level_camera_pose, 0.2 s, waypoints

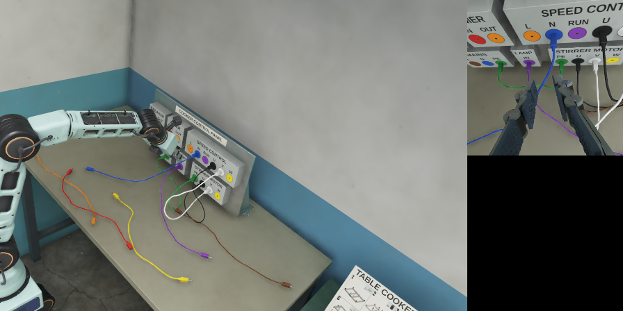R -47 844 1149, 30 77 56, 88 -1 -47, 26. Base. Camera 1072, 12 57 81, 98 -20 0
R488711537530577556588499453026 B500500500

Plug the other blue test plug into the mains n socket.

R482714535521574564595500469026
